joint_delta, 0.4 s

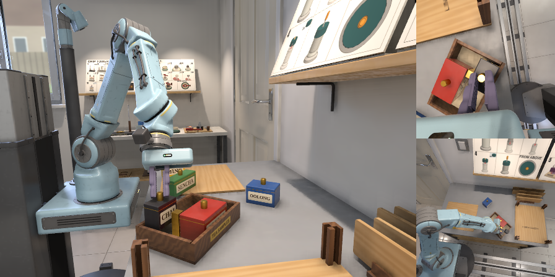R joints 23 24 -40 119 -19 16 -135, 299 -444 101, -1 -56 -83, -100 1 0, 13. Torso joints 360. Base. Camera 333 -955 291, 14 98 -16, 99 -15 -2

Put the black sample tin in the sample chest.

R508511505506506480507493
